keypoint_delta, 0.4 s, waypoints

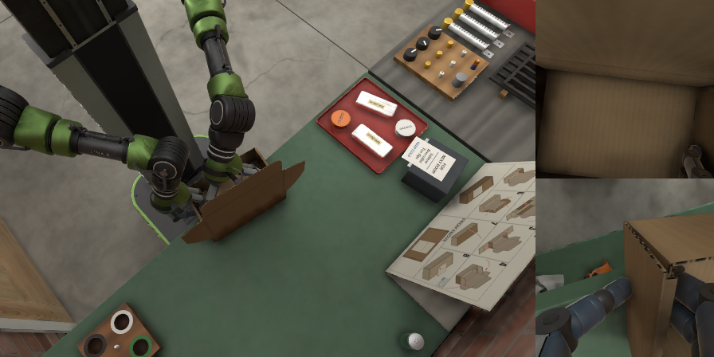R -232 965 307, 27 96 -2, 79 -21 58, 0, tips 0 -2 142, 12 16 145, -12 15 145. L -104 894 317, 24 91 -33, -82 1 -57, 126, tips 0 85 140, 12 -84 141, -12 -84 141. Base. Camera 989, -4 92 38, 100 4 0

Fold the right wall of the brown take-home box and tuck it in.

R500500500503500503496502497t500516491i500484493m500483493 L479504485498500500499502499t500500500i500500500m500500500 B500500500
